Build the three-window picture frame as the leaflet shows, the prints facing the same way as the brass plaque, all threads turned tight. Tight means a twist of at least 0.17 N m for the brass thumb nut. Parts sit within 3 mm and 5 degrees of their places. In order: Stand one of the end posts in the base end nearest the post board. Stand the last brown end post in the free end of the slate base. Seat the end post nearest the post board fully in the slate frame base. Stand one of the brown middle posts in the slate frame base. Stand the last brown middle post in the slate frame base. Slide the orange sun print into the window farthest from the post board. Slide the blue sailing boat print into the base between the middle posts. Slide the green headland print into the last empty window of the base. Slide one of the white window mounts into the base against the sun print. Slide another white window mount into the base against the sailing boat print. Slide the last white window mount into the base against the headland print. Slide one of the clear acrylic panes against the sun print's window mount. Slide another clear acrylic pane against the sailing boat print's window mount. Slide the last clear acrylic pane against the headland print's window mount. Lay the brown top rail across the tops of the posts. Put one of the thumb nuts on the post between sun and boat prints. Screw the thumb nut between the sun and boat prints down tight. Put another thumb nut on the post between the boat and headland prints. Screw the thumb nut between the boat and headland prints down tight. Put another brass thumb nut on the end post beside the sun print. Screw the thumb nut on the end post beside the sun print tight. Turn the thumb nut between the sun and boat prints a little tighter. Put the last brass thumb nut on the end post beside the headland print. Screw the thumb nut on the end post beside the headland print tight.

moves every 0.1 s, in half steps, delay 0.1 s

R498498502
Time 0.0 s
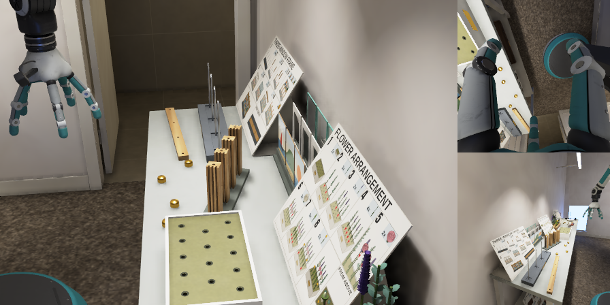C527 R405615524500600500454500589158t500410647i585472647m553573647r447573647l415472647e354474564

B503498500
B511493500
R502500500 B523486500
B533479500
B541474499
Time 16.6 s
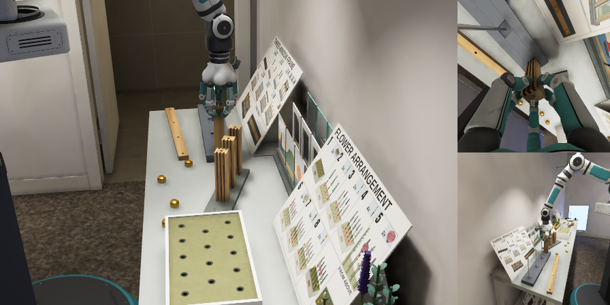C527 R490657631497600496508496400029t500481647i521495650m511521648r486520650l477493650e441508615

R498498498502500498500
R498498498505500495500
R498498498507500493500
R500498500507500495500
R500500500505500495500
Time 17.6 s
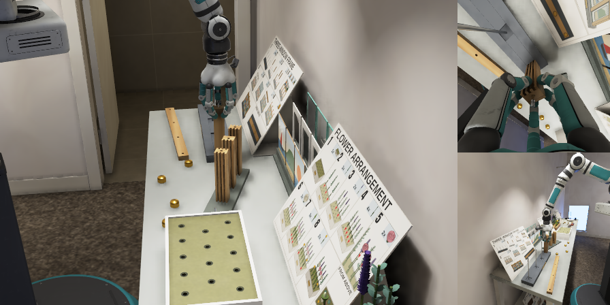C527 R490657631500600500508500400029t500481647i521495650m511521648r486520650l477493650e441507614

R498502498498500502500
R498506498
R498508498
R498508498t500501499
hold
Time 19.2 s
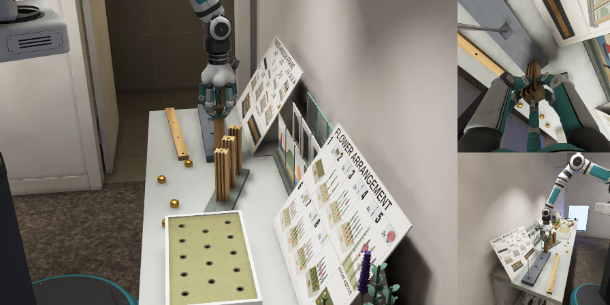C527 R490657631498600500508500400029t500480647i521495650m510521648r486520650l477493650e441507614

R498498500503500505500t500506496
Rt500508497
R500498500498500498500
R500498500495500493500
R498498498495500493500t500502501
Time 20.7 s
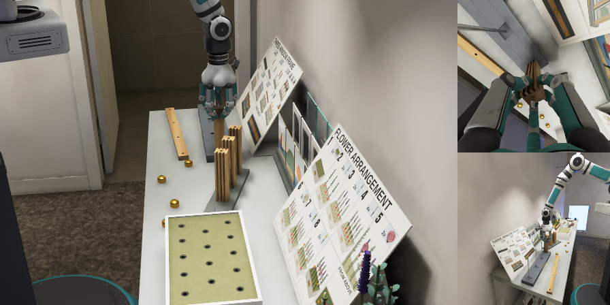C527 R490658631498600500508500400028t500480647i521495650m509521648r486520650l477493650e442508614

hold
R498498500500500498500
R498500500498500498500
R498498500497500495500
R498500498
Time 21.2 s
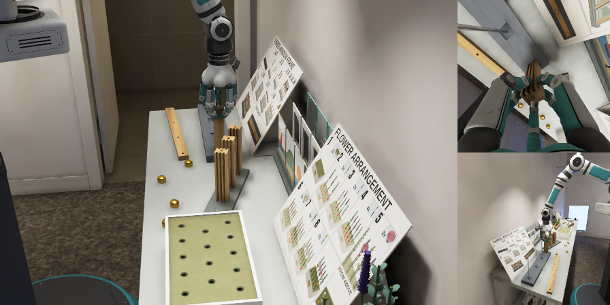C527 R490658631499600499508499400028t500481647i521495650m509521648r486520650l477493650e442507614

R498504498
R498506498
R498508498
hold
hold
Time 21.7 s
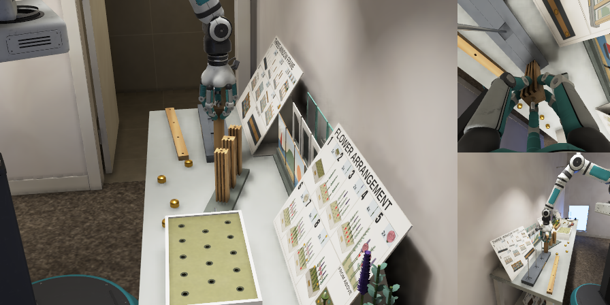C527 R490659631499600499508499400028t500481647i521495650m509521648r486520650l477493650e442508614

hold
R498502498
R498498498
R498496498500500498500
R500496498503500496500
R500496498505500495500
hold
R500498500
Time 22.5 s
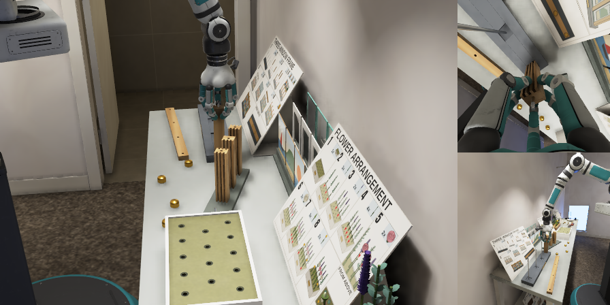C527 R490658631502600501508501400028t500481647i521495650m509521648r486520650l477493650e441507614

R500498500498500502500
R498498498495500505500
R498500498493500505500
R498500498493500505500
R496498497495500505500
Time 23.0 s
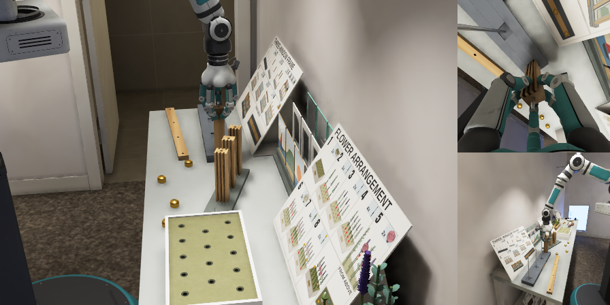C527 R491658631499600498508498400028t500481647i521495650m509521648r486520650l477493650e442508615

hold
hold
R498500498
R498500498502500498500
R500500498505500495500
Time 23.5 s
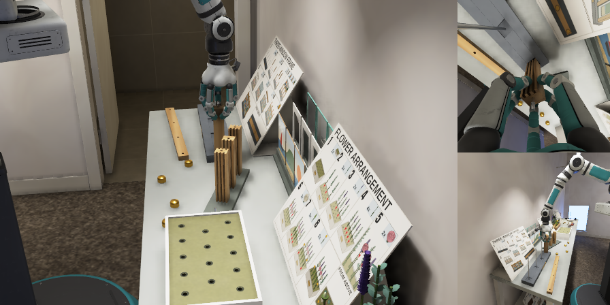C527 R490658631498600497508497400028t500481647i521495650m509521648r486520650l477493650e442508615

R500500498507500493500
R500500500507500495500
R500500500505500495500
hold
R498500498500500500500
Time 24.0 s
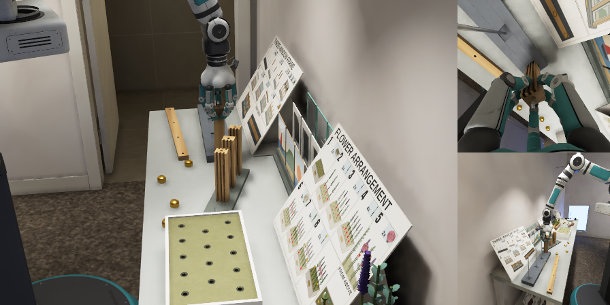C527 R491658631502600501508501400028t500481647i521495650m509521648r486520650l477493650e441507614

R498500498497500504500
R498500498497500504500
R498502500497500504500
R498504498
R498506498
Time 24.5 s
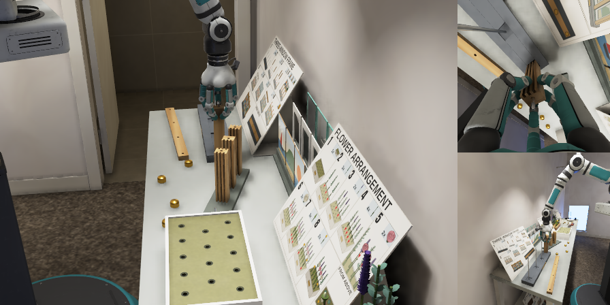C527 R490659631499600499508499400028t500481647i521495650m509521648r486520650l477493650e442508614

R498508498
R498508498
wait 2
Rt500501500i496500499m500496499r500497499l505501498
R498504498500502498500t500501500i499500500m500499500r500499500l502500500
Rt500500499i501500500m500501500r500501500l499500500
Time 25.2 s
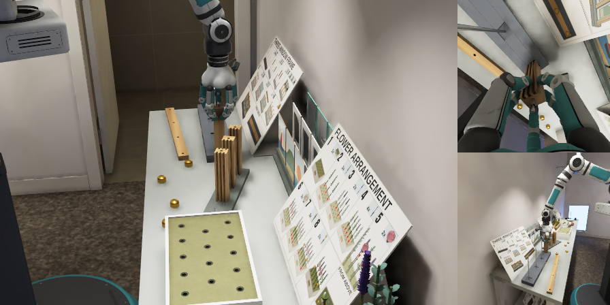C527 R490659631500600499507499400029t500480647i521495650m508521647r486520650l477493650e442509614

R498502498500500500500t500500499
Rt500499500m501501500r499501500
Rt500499500i501499500l499499500
Rt500497500i503499500m503502500r498502500l497499500
Rt500494499i506497498m505503499r497504498l494497498
